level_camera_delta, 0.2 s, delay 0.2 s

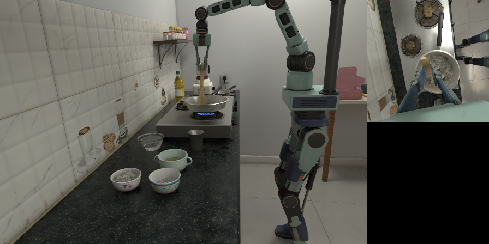R 98 131 1477, -3 98 21, 99 5 -10, 20. Base. Camera 501, -2 29 96, 100 6 0

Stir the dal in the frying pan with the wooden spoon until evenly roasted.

R532488526510491482480 B500500500
